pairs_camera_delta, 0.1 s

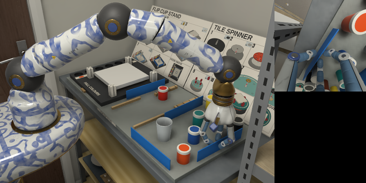R 250 158 899, 2 87 49, -55 -40 73, 21, tips 0 -20 145, 15 9 145, -16 9 145. Base. Camera 644, -3 -87 -49

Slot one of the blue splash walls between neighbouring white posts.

position x=+0 y=+0 z=+1 grip=+7 thumb thumb_x=+0 thumb_y=-3 thumb_z=+1 index index_x=+4 index_y=+2 index_z=+2 middle middle_x=-3 middle_y=+2 middle_z=+2 | base forward=+0 left=+0 turn_left=+0.0
